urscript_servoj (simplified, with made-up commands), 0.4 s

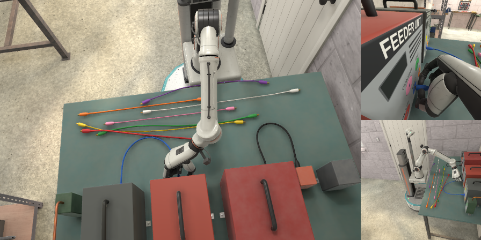R joints 9 22 97 -70 51 122, 736 -232 839, 53 -6 -85, -12 -99 -1, 1, tips 20 49 154, 31 78 157, 9 65 89, -14 61 79, -31 59 72. Torso joints 310. Base. Camera 963 -173 2021, -40 -1 -92, 13 99 -7
servoj([0.1522, 0.3772, 1.6984, -1.2292, 0.8964, 2.1349])
rq_move(253)
set_thumb([0.020, 0.049, 0.154])
set_index([0.031, 0.078, 0.157])
set_middle([0.009, 0.065, 0.089])
set_ring([-0.014, 0.061, 0.079])
set_little([-0.031, 0.059, 0.072])
set_torso([0.310])
set_base([0.000, 0.000, 0.0000])

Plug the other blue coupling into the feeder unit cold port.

servoj([0.1422, 0.3977, 1.6687, -1.2259, 0.9040, 2.1227])
rq_move(255)
set_thumb([0.027, 0.066, 0.146])
set_index([0.029, 0.061, 0.147])
set_ring([-0.014, 0.062, 0.079])
set_base([0.000, 0.000, 0.0003])
